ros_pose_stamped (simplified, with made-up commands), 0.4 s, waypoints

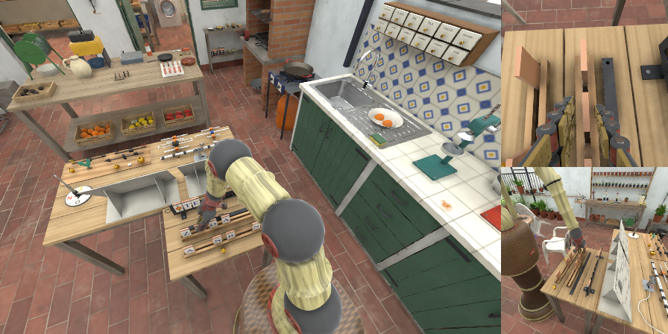R 565 182 97, 5 42 -90, 99 -12 0, 26. Base. Camera 48 158 1102, 57 -30 -77, -46 -89 0
pose: {position: {x: 0.5649, y: 0.1817, z: 0.0967}, orientation: {x: -0.729, y: -0.648, z: -0.162, w: 0.147}}
gripper: {position: 0.0262}
base: {forward: 0.0000, left: 0.0000, turn_left: 0.000}

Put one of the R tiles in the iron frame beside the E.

pose: {position: {x: 0.5656, y: 0.1817, z: 0.0959}, orientation: {x: -0.729, y: -0.648, z: -0.162, w: 0.147}}
gripper: {position: 0.0003}
base: {forward: 0.0001, left: -0.0001, turn_left: 0.000}
